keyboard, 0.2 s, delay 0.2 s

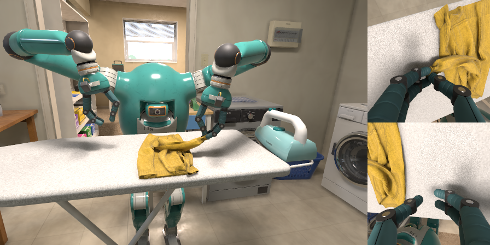R -250 179 647, 23 97 4, -96 23 -16, 20, tips 0 -19 145, 12 18 146, -12 18 146. L 80 209 615, -18 98 2, -97 -19 13, 0, tips 0 7 146, 12 -4 147, -12 -2 147. Camera 1165, 1 28 96, 100 -2 0

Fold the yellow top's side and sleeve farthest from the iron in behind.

L> d4 f6 w3 k1 e2
